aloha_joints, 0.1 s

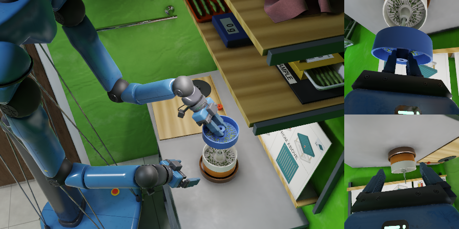R joints 4 -4 110 38 -75 -51, 520 -118 135, 51 55 -66, -73 68 0, 94. L joints -21 19 103 -2 -80 2, 636 14 233, 64 -21 -74, 31 95 0, 29. Torso joints 728. Base. Camera 599 -849 1258, -11 67 -74, 99 12 -4
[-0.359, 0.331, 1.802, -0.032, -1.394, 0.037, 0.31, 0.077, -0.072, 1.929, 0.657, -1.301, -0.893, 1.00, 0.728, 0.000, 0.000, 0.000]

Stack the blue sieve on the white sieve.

[-0.360, 0.338, 1.755, -0.006, -1.355, 0.004, 0.01, 0.077, -0.073, 1.930, 0.657, -1.301, -0.893, 1.00, 0.728, 0.000, 0.000, 0.000]
